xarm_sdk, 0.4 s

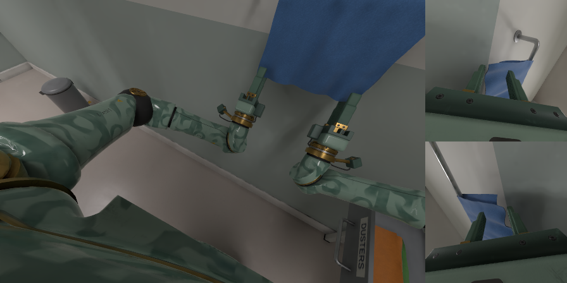R 579 -131 1039, 74 -5 67, 67 -3 -74, 44. L 604 88 1034, 74 -7 67, -66 6 74, 44. Base. Head 26 54. Camera 156 32 1303, 52 25 -81, 44 -90 0
right.set_servo_cartesian([578.7, -131.2, 1039.0, -47.7, 0.4, -93.2])
right.set_gripper_position(343)
left.set_servo_cartesian([603.7, 88.2, 1033.6, 48.1, 0.1, 84.8])
left.set_gripper_position(336)
base.move(0.0, 0.0, 0.0)
head.move(25.8, 54.4)

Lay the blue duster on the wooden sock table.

right.set_servo_cartesian([572.3, -131.3, 1048.5, -47.8, 0.4, -93.2])
right.set_gripper_position(142)
left.set_servo_cartesian([597.1, 88.8, 1043.0, 48.2, 0.1, 84.8])
left.set_gripper_position(143)
base.move(0.0, 0.1, 0.0)
